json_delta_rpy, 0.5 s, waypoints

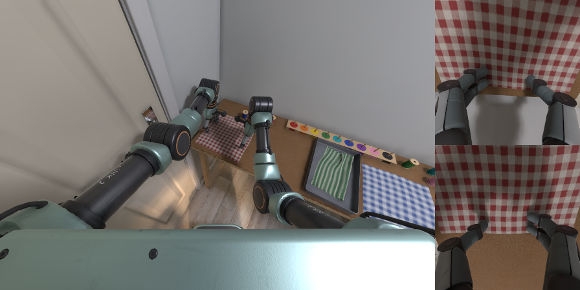R 556 -142 17, 6 8 -100, 89 -45 2, 66, tips 0 -43 145, 12 41 147, -12 41 146. L 652 34 17, 2 1 -100, -89 45 -1, 66, tips 0 42 146, 12 -41 147, -12 -41 146. Base. Head 0 56. Camera 123 0 616, 56 0 -83, 0 -100 0

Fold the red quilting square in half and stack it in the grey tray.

{"right": {"position": {"x": 0.6, "y": 0.2, "z": -4.6}, "rotation": {"roll": 0.1, "pitch": 0.1, "yaw": 0.0}, "grip": 0.43, "thumb": {"thumb_x": 0.0, "thumb_y": 0.5, "thumb_z": 0.2}, "index": {"index_x": 0.0, "index_y": -22.2, "index_z": 0.1}, "middle": {"middle_x": 0.0, "middle_y": -2.6, "middle_z": 0.3}}, "left": {"position": {"x": 0.1, "y": -0.5, "z": -6.2}, "rotation": {"roll": 0.1, "pitch": 0.3, "yaw": 0.0}, "grip": 0.30, "thumb": {"thumb_x": 0.0, "thumb_y": -0.9, "thumb_z": -0.9}, "index": {"index_x": 0.0, "index_y": 11.8, "index_z": 0.4}, "middle": {"middle_x": 0.0, "middle_y": 21.6, "middle_z": 0.8}}, "base": {"forward": 0.0, "left": -0.2, "turn_left": 0.0}}
